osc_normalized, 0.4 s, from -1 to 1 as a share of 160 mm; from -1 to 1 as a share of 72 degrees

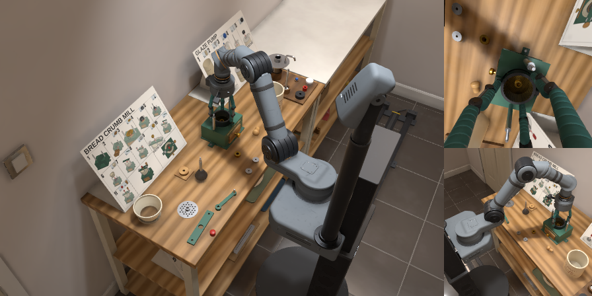R 560 -197 110, 1 0 -100, 51 86 0, 78. Base. Camera -157 994 1423, 35 -58 -74, -86 -52 0

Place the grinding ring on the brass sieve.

[0.002, -0.001, -0.058, 0.000, 0.000, 0.000, -0.06, 0.000, 0.000, 0.000]
